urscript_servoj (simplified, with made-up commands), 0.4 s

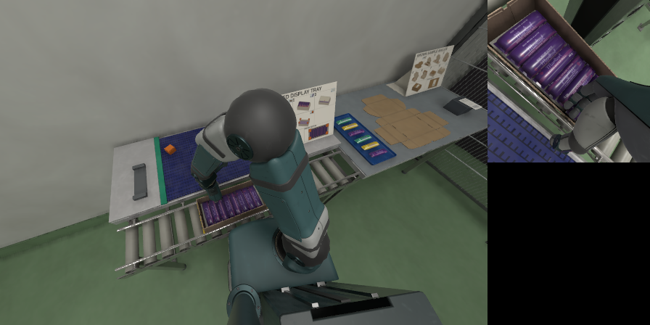R joints -47 23 129 27 -149, 347 260 916, 58 16 -80, -77 -21 -60, 44, tips 15 19 124, 21 82 126, 4 74 125. Torso joints 668. Base. Head -7 56. Camera 11 165 1607, 56 -7 -83, -12 -99 0
servoj([-0.8157, 0.4045, 2.2584, 0.4762, -2.5957])
rq_move(138)
set_thumb([0.015, 0.019, 0.124])
set_index([0.021, 0.082, 0.126])
set_middle([0.004, 0.074, 0.125])
set_torso([0.668])
set_base([0.000, 0.000, 0.0000])
set_head([-0.1209, 0.9759])

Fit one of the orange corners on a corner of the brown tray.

servoj([-0.7281, 0.3448, 2.2237, 0.5451, -2.2173])
rq_move(174)
set_thumb([0.015, 0.027, 0.124])
set_index([0.021, 0.084, 0.125])
set_middle([0.004, 0.063, 0.125])
